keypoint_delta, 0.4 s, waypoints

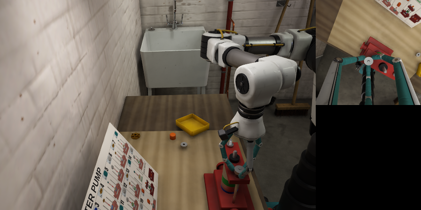R 205 567 493, 0 100 0, 2 0 100, 23, tips 0 -17 199, 16 9 199, -16 9 199. Camera 788, -3 56 83, 100 5 0

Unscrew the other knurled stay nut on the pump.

R501500500490499498508499505t500497500i501501500m498501500
